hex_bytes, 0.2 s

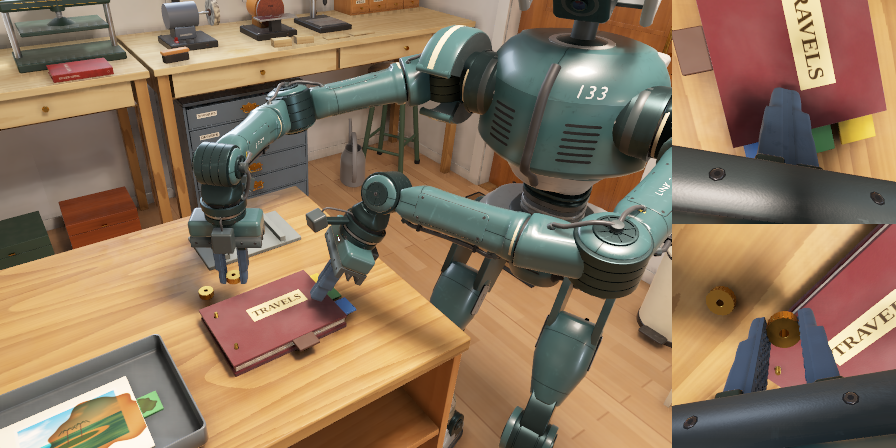R -167 555 686, 1 100 1, 100 -1 -1, 23. L -22 563 655, -49 87 -7, -16 -1 99, 0. Base. Camera 617, 1 55 84, 100 -1 0

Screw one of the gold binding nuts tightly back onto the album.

59586680580D80C6E7E1E8097FC8787D58B3880FF8800800800
